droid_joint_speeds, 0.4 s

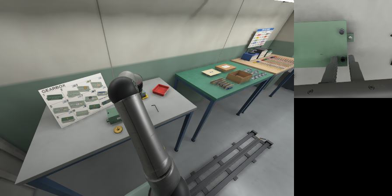R joints -18 39 -42 90 29 63 146, 592 -103 95, 0 0 -100, 5 -100 0, 21. Torso joints 486. Base. Camera 10 112 650, 70 -35 -62, -45 -90 0

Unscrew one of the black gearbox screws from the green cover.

[0.01, 0.03, 0.02, 0.01, 0.02, -0.04, -0.02, 0.81, 0.000, 0.000, 0.000, 0.000]
